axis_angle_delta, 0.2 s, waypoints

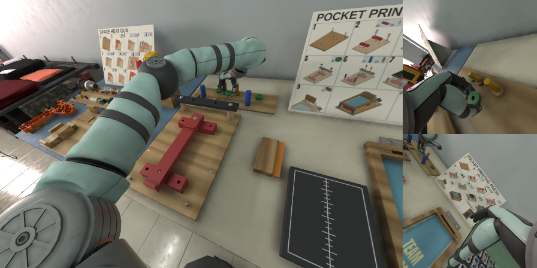R 540 -273 1085, 0 0 -100, 94 34 0, 81, tips 13 -10 103, 18 89 104, 3 90 105. L 692 329 891, 0 0 -100, -17 -99 0, 23, tips 13 -21 104, 20 -58 105, 5 -56 105. Base. Head 36 35. Camera 202 52 1252, 49 49 -72, 57 -81 -16

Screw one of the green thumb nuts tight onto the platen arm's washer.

right position: 0.0 0.0 0.0; thumb: 0.0 0.0 0.0; index: 0.0 0.0 0.0; middle: 0.0 0.0 0.0
left position: -0.1 -0.1 0.9; gripper: 0.8; thumb: 0.1 -0.9 -0.2; index: -0.1 0.4 -0.1; middle: 0.0 0.5 -0.1
base: 0.0 0.0 0.0
